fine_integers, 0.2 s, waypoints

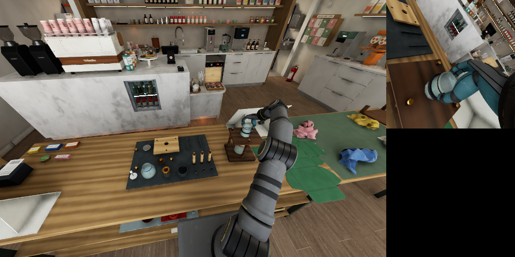R 572 -280 1050, -2 -1 -100, 92 39 -2, 48, tips 12 9 104, 20 70 105, 5 69 105. Base. Head -9 41. Camera 23 145 1571, 74 -11 -66, -15 -99 0
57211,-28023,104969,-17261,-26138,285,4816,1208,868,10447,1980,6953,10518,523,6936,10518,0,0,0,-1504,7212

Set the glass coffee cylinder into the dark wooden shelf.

57246,-28028,103887,-17312,-26213,-18,3403,1339,2857,10145,1884,5994,10429,523,5862,10321,27,78,1,-1483,7209
